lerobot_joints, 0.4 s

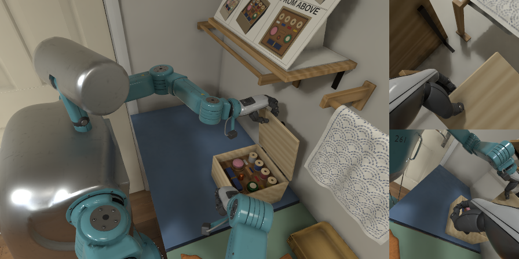R joints 83 83 -61 132 107 -64 -20, 391 -247 193, 0 0 -100, 39 92 0, 0, tips 33 78 94, 29 110 121, 5 40 64. L joints 105 7 -86 91 12 -78 84, 665 -63 323, 70 -9 -71, -70 8 -71, 19, tips 15 -30 124, 21 -64 125, 4 -65 125. Torso joints 211. Base. Camera 164 -501 807, 33 67 -67, 90 -43 2
{"right_j1.pos": 83.4, "right_j2.pos": 82.6, "right_j3.pos": -60.6, "right_j4.pos": 131.5, "right_j5.pos": 107.3, "right_j6.pos": -64.3, "right_j7.pos": -20.2, "right_grip.pos": 0, "right_thumb_x.pos": 32.7, "right_thumb_y.pos": 78.3, "right_thumb_z.pos": 94.5, "right_index_x.pos": 29.1, "right_index_y.pos": 109.7, "right_index_z.pos": 121.1, "right_middle_x.pos": 5.3, "right_middle_y.pos": 40.2, "right_middle_z.pos": 64.0, "left_j1.pos": 104.9, "left_j2.pos": 7.4, "left_j3.pos": -85.6, "left_j4.pos": 91.3, "left_j5.pos": 11.7, "left_j6.pos": -78.0, "left_j7.pos": 83.6, "left_grip.pos": 20, "left_thumb_x.pos": 15.4, "left_thumb_y.pos": -30.3, "left_thumb_z.pos": 124.0, "left_index_x.pos": 21.0, "left_index_y.pos": -64.3, "left_index_z.pos": 125.1, "left_middle_x.pos": 4.2, "left_middle_y.pos": -65.0, "left_middle_z.pos": 125.1, "t1.pos": 210.7, "forward.pos": 0.0, "left.pos": 0.0, "turn_left.pos": 0.0}

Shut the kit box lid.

{"right_j1.pos": 83.4, "right_j2.pos": 82.6, "right_j3.pos": -60.6, "right_j4.pos": 131.5, "right_j5.pos": 107.3, "right_j6.pos": -64.4, "right_j7.pos": -20.2, "right_grip.pos": 0, "right_thumb_x.pos": 33.2, "right_thumb_y.pos": 78.1, "right_thumb_z.pos": 94.8, "right_index_x.pos": 29.1, "right_index_y.pos": 109.7, "right_index_z.pos": 121.1, "right_middle_x.pos": 5.5, "right_middle_y.pos": 39.8, "right_middle_z.pos": 64.7, "left_j1.pos": 104.2, "left_j2.pos": 10.7, "left_j3.pos": -86.8, "left_j4.pos": 101.0, "left_j5.pos": 9.0, "left_j6.pos": -81.1, "left_j7.pos": 85.8, "left_grip.pos": 21, "left_thumb_x.pos": 15.3, "left_thumb_y.pos": -29.1, "left_thumb_z.pos": 124.0, "left_index_x.pos": 21.0, "left_index_y.pos": -64.0, "left_index_z.pos": 125.5, "left_middle_x.pos": 4.2, "left_middle_y.pos": -64.6, "left_middle_z.pos": 125.0, "t1.pos": 210.3, "forward.pos": 0.0, "left.pos": 0.0, "turn_left.pos": 0.0}
